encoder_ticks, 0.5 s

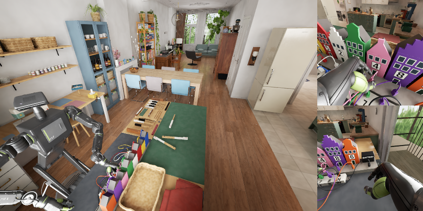R joints 94 76 -121 108 34 -21 111, 519 -330 114, 28 54 -79, 90 -44 1, 10, tips 15 29 124, 15 65 125, 6 43 74, -10 40 66, -22 39 59. L joints 68 1 -87 59 18 -60 131, 668 -75 80, 41 -49 -77, -77 -64 -1, 9, tips 15 -30 125, 15 -64 125, 7 -44 74, -10 -40 66, -21 -39 59. Torso joints 436. Base. Camera 1188 -545 1077, -27 82 -51, 95 30 -2
3116,2916,675,3272,2434,1806,3308,10,15,29,124,15,65,125,6,43,74,-10,40,66,-22,39,59,2818,2055,1060,2716,2251,1369,3539,9,15,-30,125,15,-64,125,7,-44,74,-10,-40,66,-21,-39,59,436,0,0,2048

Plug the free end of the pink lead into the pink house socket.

3116,2916,675,3271,2434,1806,3308,10,15,29,124,15,65,125,6,44,74,-10,40,66,-21,40,58,2819,2045,1061,2698,2252,1377,3535,0,15,-38,125,15,-57,125,6,-44,73,-10,-40,66,-21,-39,60,436,0,0,2048
